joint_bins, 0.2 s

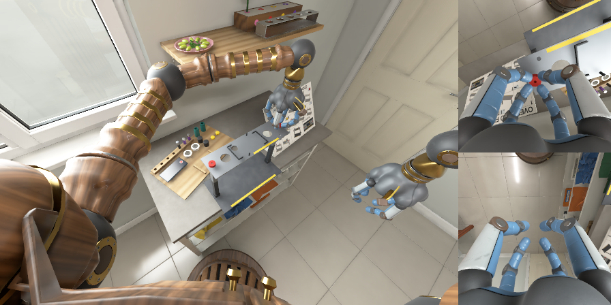R joints 91 84 -89 139 86 -95 47, 426 -410 249, 0 0 -100, 100 2 0, 38, tips 0 -29 179, 28 0 179, 0 29 178, -28 0 179. L joints 12 89 -83 85 88 -96 53, 696 -87 303, 0 0 -100, -94 33 0, 23, tips 0 23 175, 20 0 174, 1 -19 173, -21 -1 174. Torso joints 430. Base. Camera 110 12 807, 60 13 -79, 21 -98 0

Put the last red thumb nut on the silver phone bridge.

128 128 129 128 129 128 128 50 128 128 128 128 128 128 128 128 128 128 128 128 128 129 128 127 129 128 200 30 128 123 126 122 128 126 127 135 126 135 128 126 127 128 128 128
